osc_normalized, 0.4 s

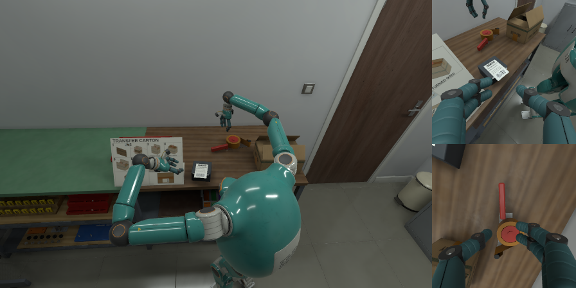R 574 -340 203, 0 1 -100, 96 -28 0, 40, tips 0 -29 145, 12 28 146, -12 28 147. L 412 144 261, 0 -77 -64, -100 0 0, 40, tips 0 29 145, 12 -28 147, -12 -28 146. Base. Camera -319 536 1135, 56 -50 -66, -64 -77 4

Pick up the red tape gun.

[0.000, 0.000, 0.000, 0.000, 0.000, 0.000, 0.37, 0.000, 0.000, 0.000, 0.000, 0.000, 0.000, 0.000, 0.000, 0.000, 0.000, 0.000, 0.000, 0.000, 0.000, 0.000, 0.37, 0.000, 0.000, 0.000, 0.000, 0.000, 0.000, 0.000, 0.000, 0.000, -0.006, -0.010, -0.004]
